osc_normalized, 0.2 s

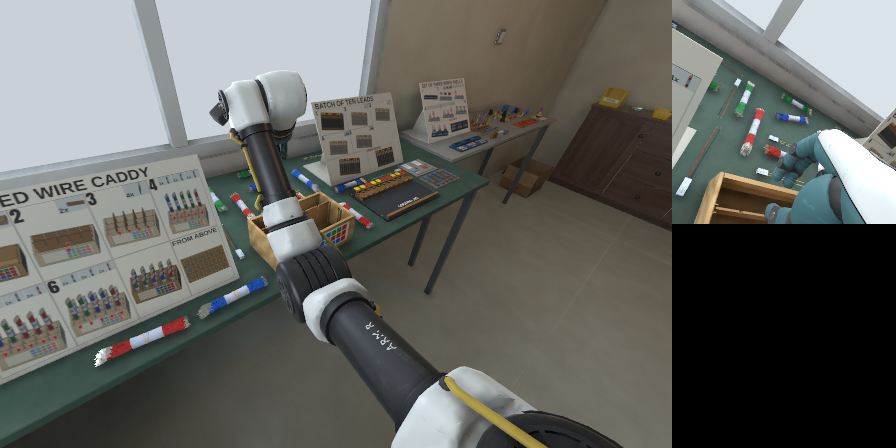R 669 -344 1002, -6 -1 -100, 96 -26 -5, 22, tips 15 28 125, 24 65 125, 7 66 125, -9 40 66, -21 39 60. Base. Head -40 32. Camera 132 -61 1338, 57 -55 -61, -64 -76 9

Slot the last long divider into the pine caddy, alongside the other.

[-0.010, 0.193, 0.201, 0.010, -0.004, -0.106, 0.53, 0.000, 0.000, 0.000, 0.000, 0.000, 0.000, 0.000, 0.000, 0.000, 0.000, 0.000, 0.000, 0.000, 0.000, 0.000, 0.000, 0.000, 0.000, 0.000, 0.000]
